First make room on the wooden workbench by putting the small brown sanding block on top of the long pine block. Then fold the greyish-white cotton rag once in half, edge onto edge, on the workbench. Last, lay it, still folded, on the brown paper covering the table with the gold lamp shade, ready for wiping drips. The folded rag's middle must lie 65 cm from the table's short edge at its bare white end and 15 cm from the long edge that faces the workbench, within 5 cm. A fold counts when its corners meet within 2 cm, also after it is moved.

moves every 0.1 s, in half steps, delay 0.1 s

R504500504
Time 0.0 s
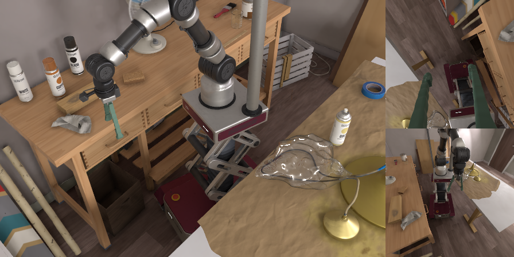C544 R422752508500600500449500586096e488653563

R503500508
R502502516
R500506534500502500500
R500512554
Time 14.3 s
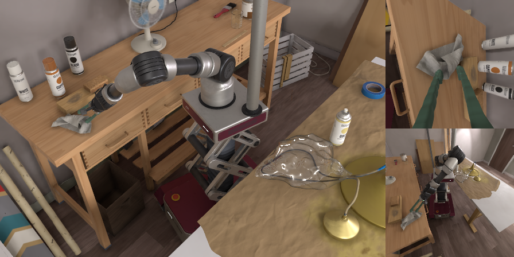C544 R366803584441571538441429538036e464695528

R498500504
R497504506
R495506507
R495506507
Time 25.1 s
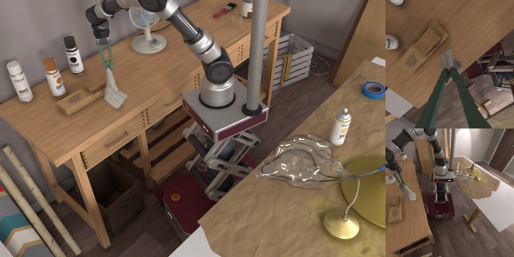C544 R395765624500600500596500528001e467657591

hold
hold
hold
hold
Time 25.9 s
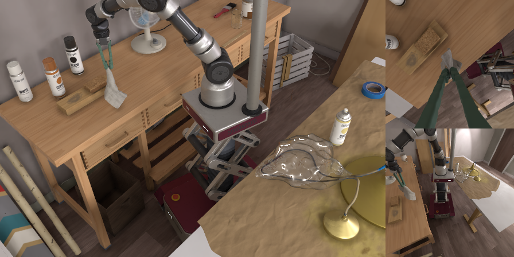C544 R395765624500600500596500528001e467657591

hold
hold
hold
hold
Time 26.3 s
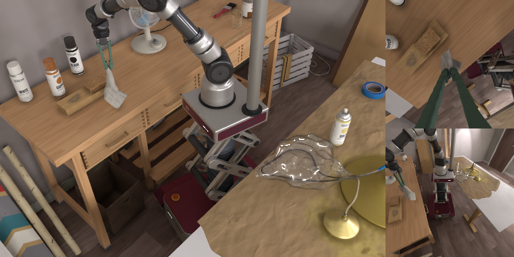C544 R395765624500600500596500528001e467657591

hold
hold
hold
R506498503502498504500
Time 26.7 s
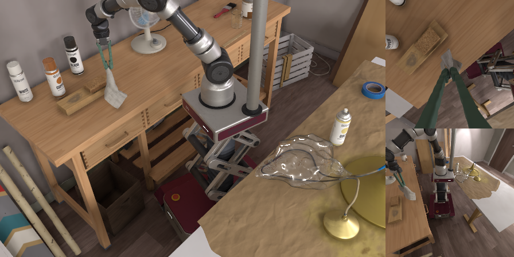C544 R395765624500600500596500528001e467657591

R511496507507496505500
R517494512513492507500
R520494518519488510500
R525492521524484513500
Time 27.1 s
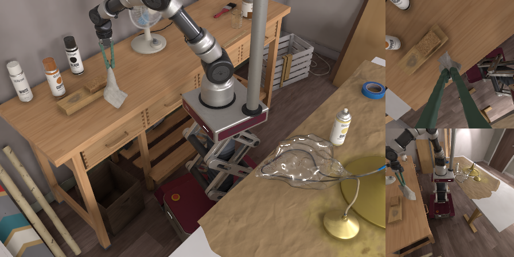C544 R398764626495599508594502534001e472654589

R529490525526484513500
R531488525526484513500
R529490523526482513500
R529490523526482513500
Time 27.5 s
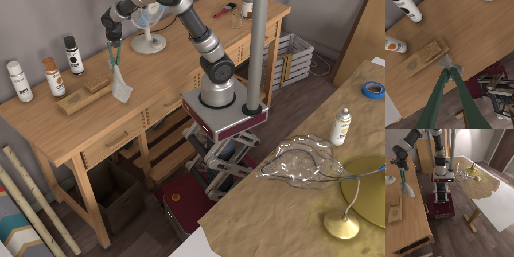C544 R404762631481594527587504548001e484649585

R529490525526482515500
R529490525526484515500
R529488523526484513500
R526488519525484511500
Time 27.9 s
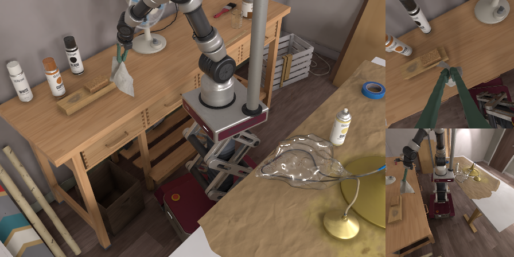C544 R409761636468586539581503559001e493646581

R524490517521486512500
R518490514517490508500
R513492509511494505500
R509494505
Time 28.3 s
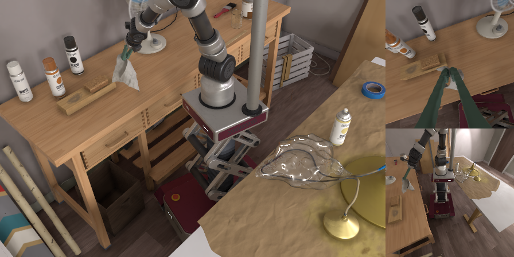C544 R413759638459579546575501566002e495647573

hold
hold
hold
hold
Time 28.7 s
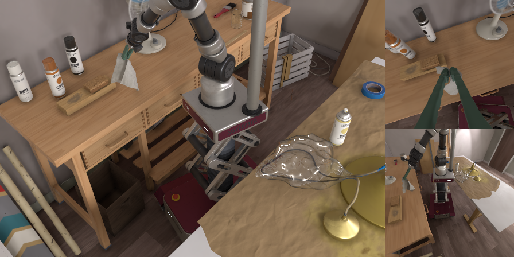C544 R413759638459579546576500565002e495647572

hold
hold
R504494502
hold
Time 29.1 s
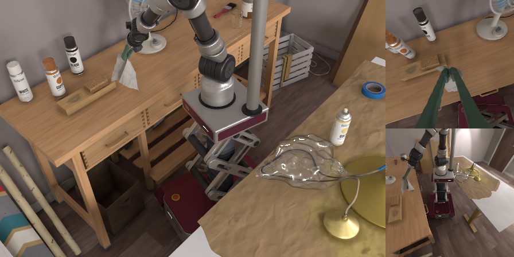C544 R413759638459579546576500565002e495647572

hold
hold
hold
hold
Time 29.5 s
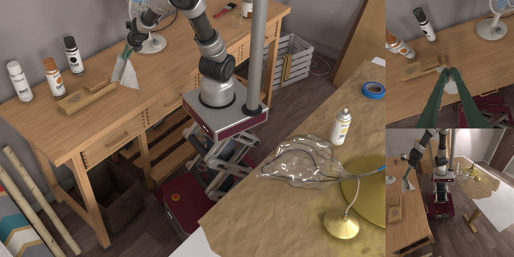C544 R413759638459579546576500565001e495647573

hold
hold
hold
hold
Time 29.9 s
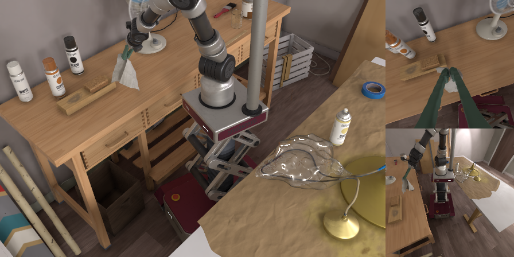C544 R413759638459579546576500565001e495647572

hold
hold
hold
hold
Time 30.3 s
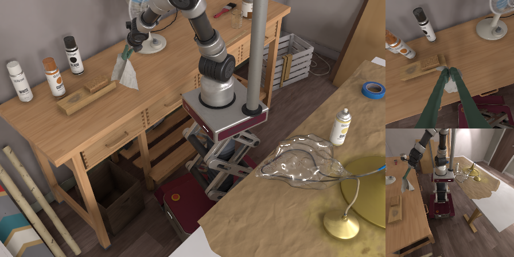C544 R413759638459579546576500565001e495647573

hold
hold
hold
hold
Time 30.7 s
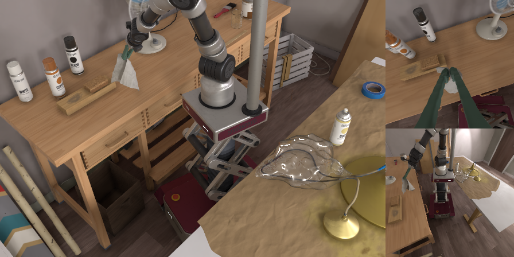C544 R413759638459579546576500565001e495647573

hold
hold
hold
hold
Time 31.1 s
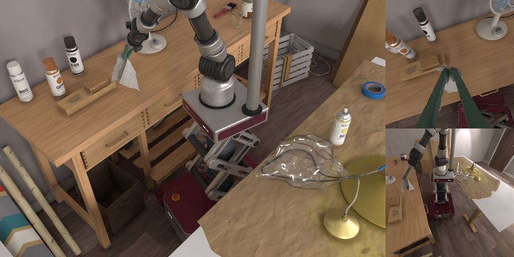C544 R413759638459579546576500565001e495647573

hold
hold
hold
hold
hold
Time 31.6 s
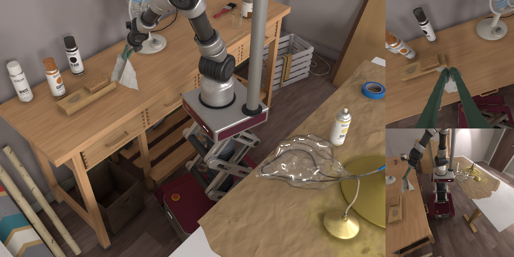C544 R413759638459579546576500565001e495647573

hold
hold
R507500505500498500500
R509506511
R514516521498496496500
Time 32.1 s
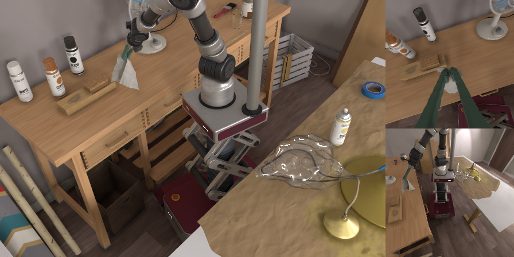C544 R413760639459579546575500566001e495647573

R519526528495496494500
R522532536493496495500
R525538540491494493500
R527538541491494493500
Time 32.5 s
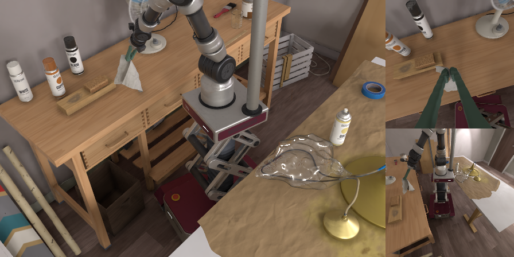C544 R417767645461582542573500568001e491646585

R525538541491496493500
R525538540491500493500
R525540540491504491500
R525542543489506489500
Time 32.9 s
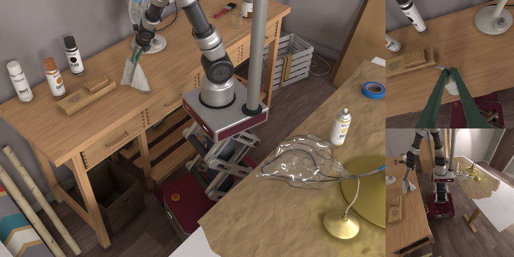C544 R421775652465587536572500570001e487647599

R525544545487508489500
R527544545487508489500
R525544543487508489500
R525544543487508489500
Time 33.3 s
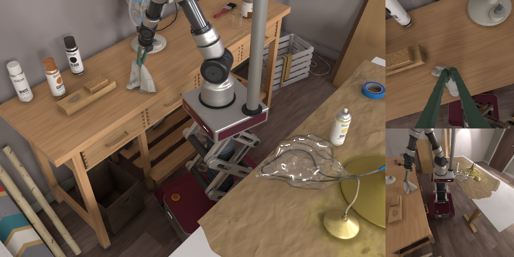C544 R426785661474592530576500565001e483651616

R525542545487510491500
R527540545487510491500
R527538545487510491500
R527536545487510491500
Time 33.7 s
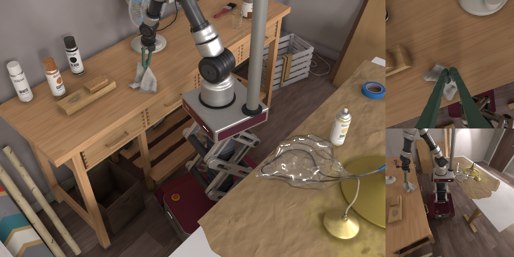C544 R432795670483596522580500560001e481656632

R525534543487510491500
R525534543485512492500
R527534543485512490500
R527532543487510491500
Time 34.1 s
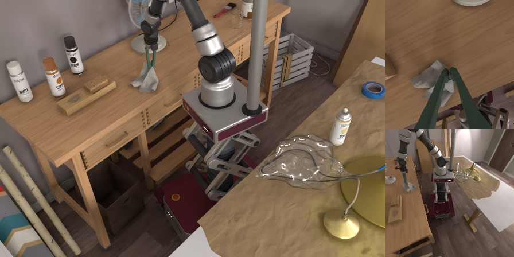C544 R437802679491599512585501553001e482663646

R525532541487510493500
R522528538489510493500
R520524534491508493500
R517520526493506495500
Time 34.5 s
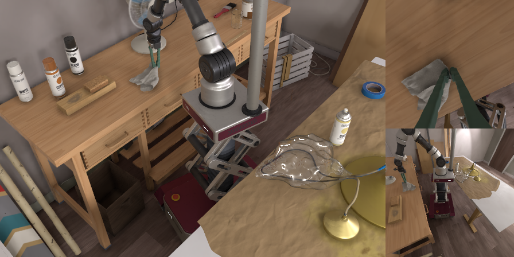C544 R442810688499600502589500546001e483671656

R512514519496504498500
R507506511
hold
hold
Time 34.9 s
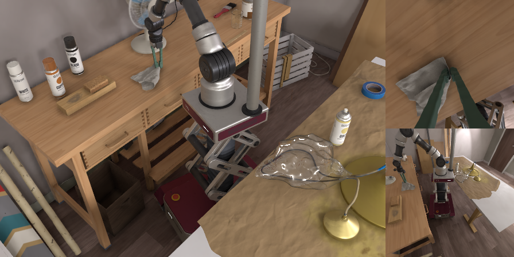C544 R443812690499600501590500544001e483673659

hold
hold
R502502502
hold
hold
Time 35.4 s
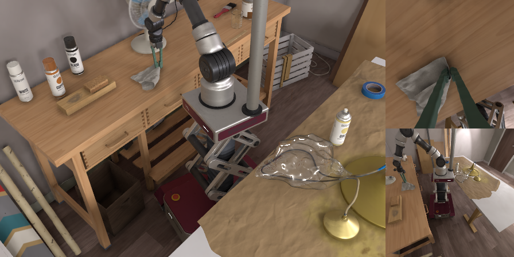C544 R443812690499600501590500544001e483673659

hold
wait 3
R500500502498500500514
hold
R502500502
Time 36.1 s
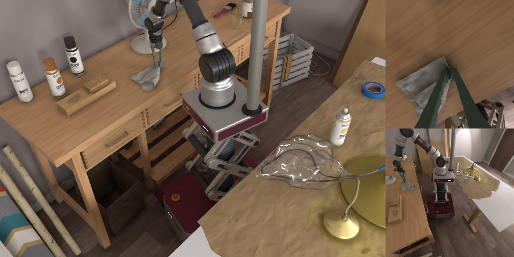C544 R443812690499600500590500544016e483674660

hold
hold
R502492502
R504482504
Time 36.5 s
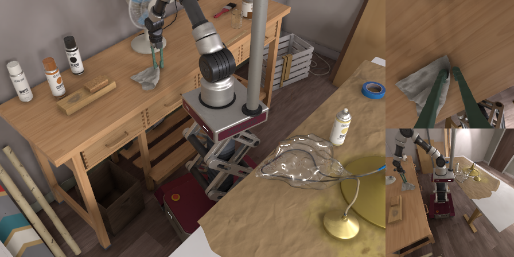C544 R443811690499600500590501544016e483673659

R506464503500500498500
R508450503500500498503
R497454488498488500503
R484468466498474500504
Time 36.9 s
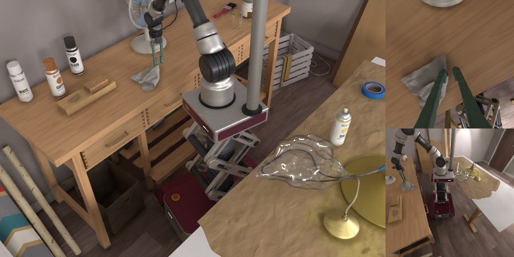C544 R443803690500600500588500547019e486668655

R467482443500458498500
R453492425500448498503
R450496415500442500500
R450496417500442500500
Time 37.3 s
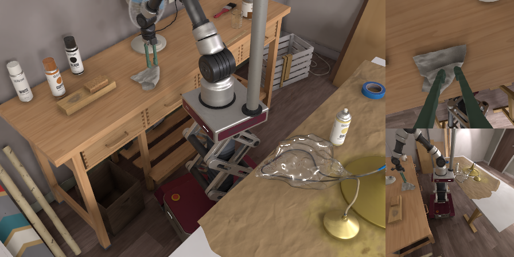C544 R434800674501600500565499576023e483665649

R460500430498452500500
R470508449498464500500
R483516472498478500500
R495518489
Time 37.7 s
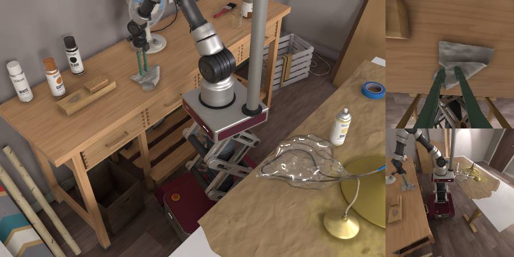C544 R427802663501600500541500591023e478665645

R500510500
hold
hold
hold
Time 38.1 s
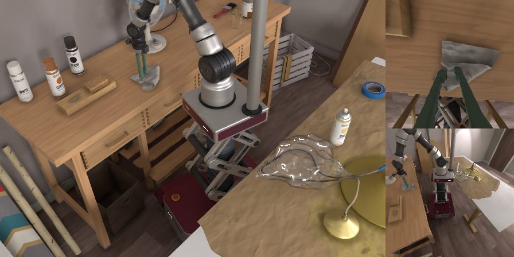C544 R426804662501600500541500591023e477666646

R504502500506502497500
R506504497513504492503
R505504493524508485500e425508424
R507504493534510480500
R507506493540512477500
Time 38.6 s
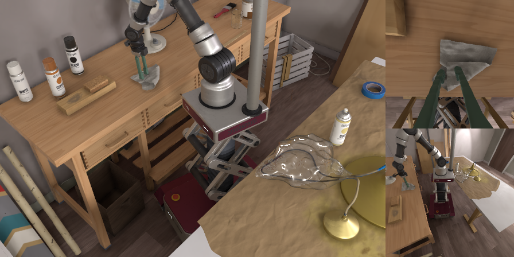C544 R427805661509599512544485588026e467666634

R507506493542514477500
R509504493543514475500
R509504493543512475504
R509504493542512477500
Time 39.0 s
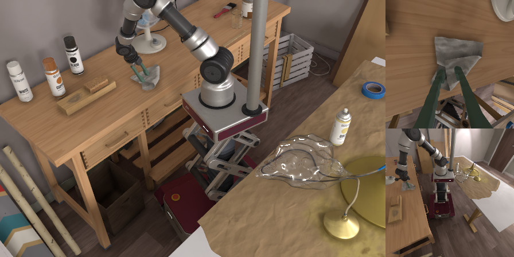C544 R429806659531586542546448572030e450673612

R507504493540510479500
R508502495530508483500
R506500497521506488500e460554464
R506500501
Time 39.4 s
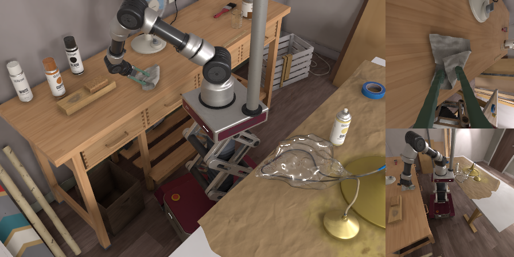C544 R430807658544569557542428555030e440684600

hold
R502500500500500500500
hold
R502500502
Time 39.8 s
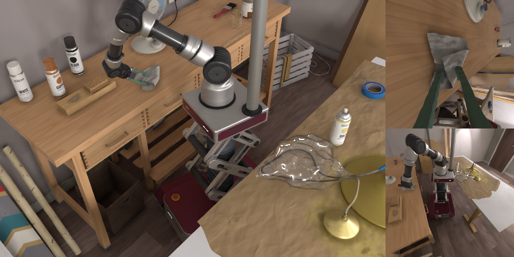C544 R430807658545568558542427554030e439684600

R504502502
R506506499
R508508499
R508508499
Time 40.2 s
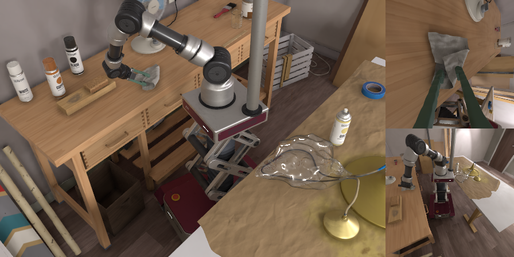C544 R431808657545568558542427554030e439685599

R506508499
R502508502
R500508502
R502508502
